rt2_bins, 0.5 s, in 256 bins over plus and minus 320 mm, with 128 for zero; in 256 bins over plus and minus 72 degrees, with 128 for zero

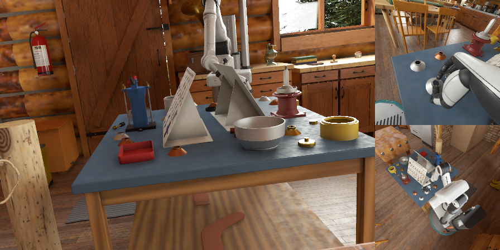R 447 131 762, -33 23 -92, 58 81 0, 12, tips 24 40 155, 25 85 157, 9 62 92, -14 59 82, -31 59 74. Base. Camera 2378 155 1097, -95 -19 -23, -16 98 -11

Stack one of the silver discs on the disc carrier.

0 157 144 157 128 128 114 255 128 128 128 128 128 128 128 129 128 128 129 128 128 128 128 128 128 128
